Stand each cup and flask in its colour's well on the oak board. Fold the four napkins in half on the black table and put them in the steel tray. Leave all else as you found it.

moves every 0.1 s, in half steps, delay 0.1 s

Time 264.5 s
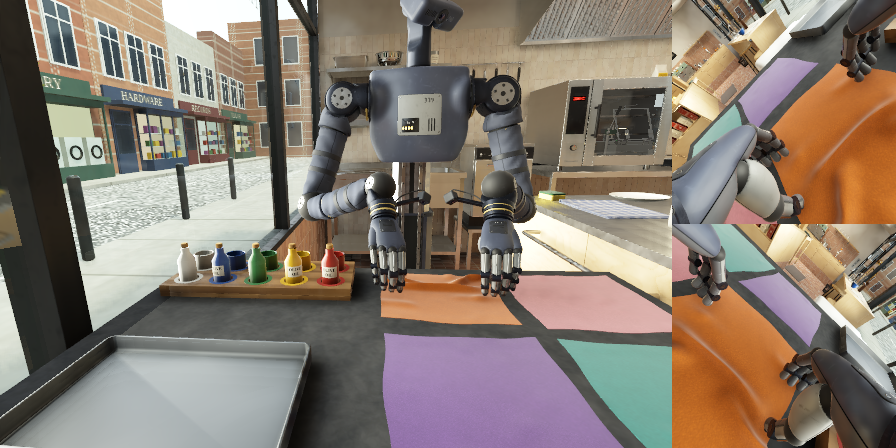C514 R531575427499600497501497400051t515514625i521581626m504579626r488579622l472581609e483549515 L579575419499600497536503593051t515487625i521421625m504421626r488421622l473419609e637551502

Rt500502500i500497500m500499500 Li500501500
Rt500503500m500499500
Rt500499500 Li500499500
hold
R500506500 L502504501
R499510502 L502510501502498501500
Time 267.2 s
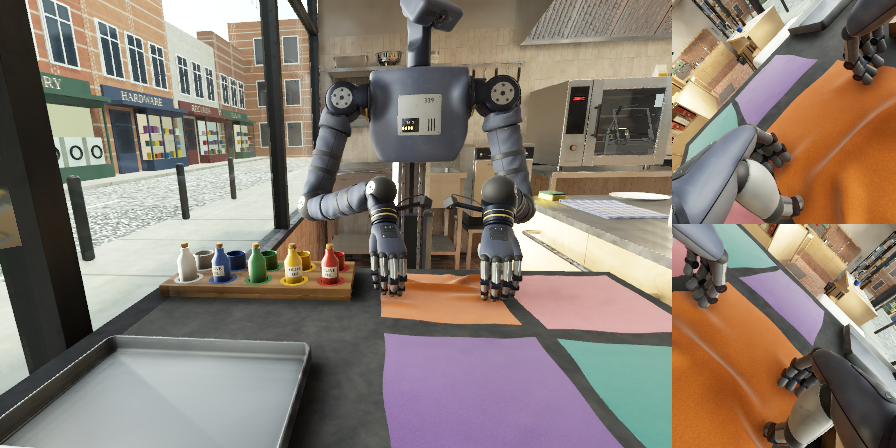C514 R531577425499600498502498400047t514507624i521568625m504570625r488568622l472570609e483548513 L578578416499600498536502593043t514490624i521432625m504432625r488432622l472430609e635551500

R499508492t501514500i500498500m500500499 L499506492i500503500
R497508490t501505500i500495500m500495500r500496500l500496500 L499506492t501491500i500501500m499500500r500504500l500504500
R499508489m500496500 L497506490t501485499i500502499m500500499r500503500
R499508489m500496501
Rt501509500m500501500r500497500l500497500 L498506493t501486499i500502500m500502500r500502500l500502500
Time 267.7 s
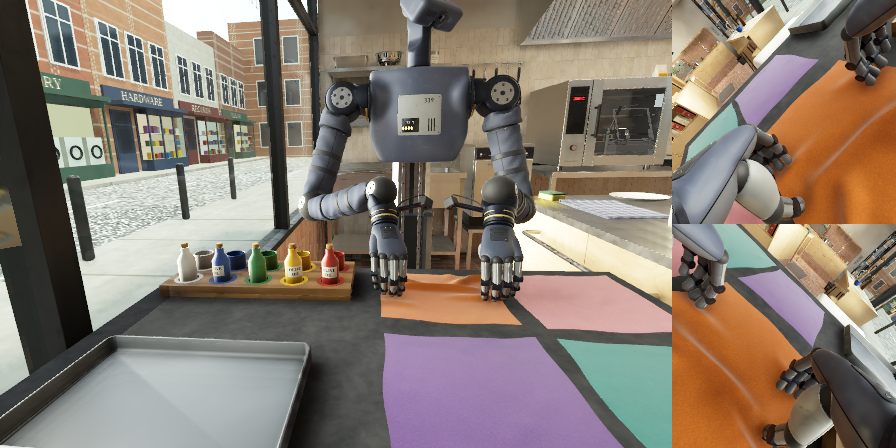C514 R531577424499600498502498400045t514504624i521562625m504565625r488563622l472565609e483548512 L577578415499600498536502593037t515487624i521435624m504435625r488437622l472435609e634551499

Rt501514500i500498499m500500499r500497500l500497500 Lt501489499i500502500m500502500r500502500l500502500
Rt501516500i500497499 Lt501490499i500503500m500503500r500503500l500503500
Rt501516500i500497499m500499500 Li500504500m500503500r500503500l501503500
Rr500499500l500499500 Lt500493499m500503500r500503500l501503500
Rt501507500i500503501m500502501r500501500l500501500 Lt500493500i500504500m500503500r500503500l500503500
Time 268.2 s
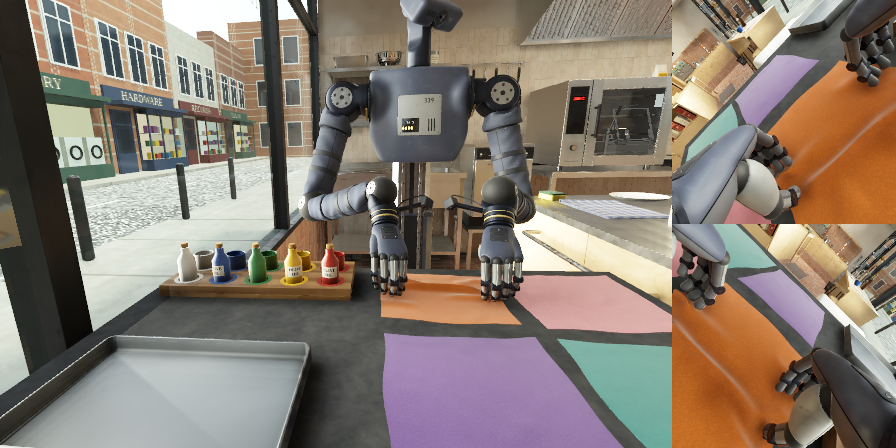C514 R531577424499600498502498400040t514507624i521559624m504565624r488560622l472562609e483548512 L577578415499600498536503593023t515477624i521439625m504439625r488441622l472439609e634551499

Rt501512499i500500501m500500501r500499500l500499500 Lt500493499i500504499m500503499r500503500l500503500
Rt501507500i500503501m500497500r500503500l500503500 Lt500493499i500504499m500503500r500503500l500503500
Rt501512500i500499500m500499500r500498500l500499500 Lt500493499i500504500m500503500r500503500l500503500
Rt501508500r500502500l500502500
Rt501513500i500497500m500499500r500496500l500496500 L500504500500500500500t500496499i499505499m500503499r500503500l500503500
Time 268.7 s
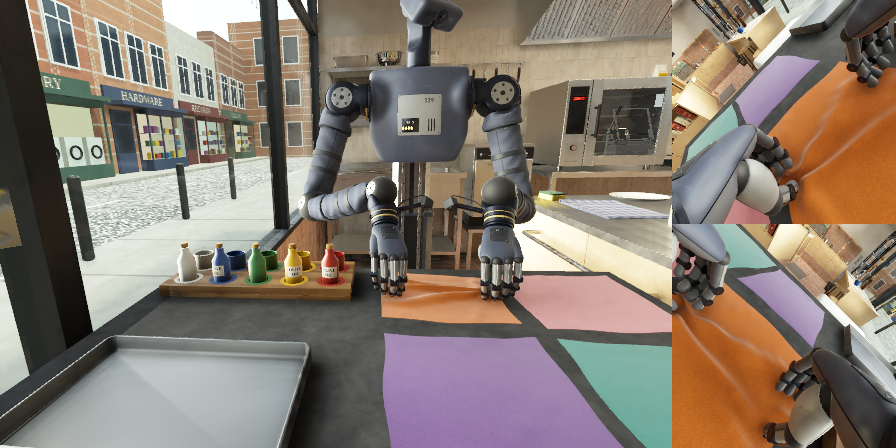C514 R531577423500600498502498400040t514507624i521561625m504564625r488560622l472562609e483548512 L577578414499600497536503593013t515471623i521442625m504443625r488446622l472444609e634551499

Rt501517499i500496499m500498499r500497500 Li499505499m500503500r500503500l500503500
Lt500498500r500503500
Rt501507500i500502500m500501500r500504500l501504500 Lt500500501i500502500l500502500
Rt501510499i500499500m500499500r500498500l501498500 Lr500502499
Rt501507500i500502501m500501501r500502500l500502500 Lm500501500l500502500
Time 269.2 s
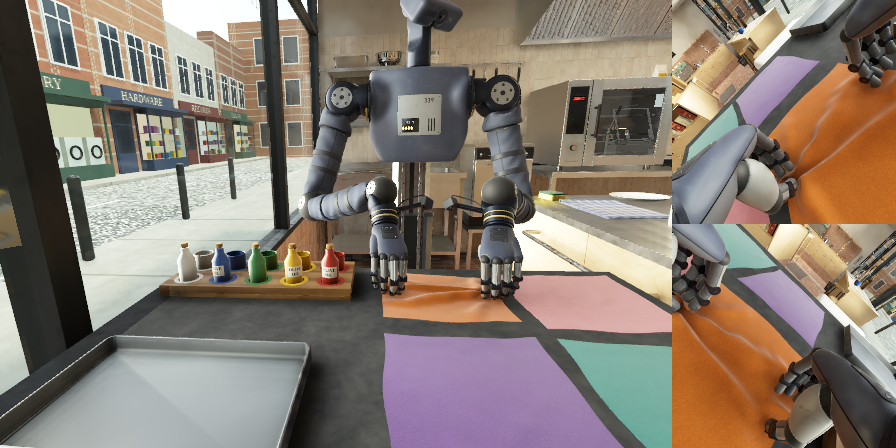C514 R531577423500600498502498400034t514511624i521558625m504563625r488559622l472561609e483548512 L577578415499600497536503593008t515468623i521445625m504446625r488449622l472448609e634551499

Rt501512500i500499500m501500500r500498500l500498500 L501506498t500501500i500501500r500502500
Rt501516499i500497499m500499500r500498500l500499500 Lm500501500l501502500
Rt501510500i500499500m500499500r500498500
Rt501514499i500498500m500498500r500498500l500498500 Lt500502501r500501500
Rt501510499i500501500m500501500r500499500l500499500
Rt501515499i500498500m500499500l500499500
Rt501510499i500501500r500501500l500501500
Rt501514499i500498500r500499500l500499500 Lm500501500
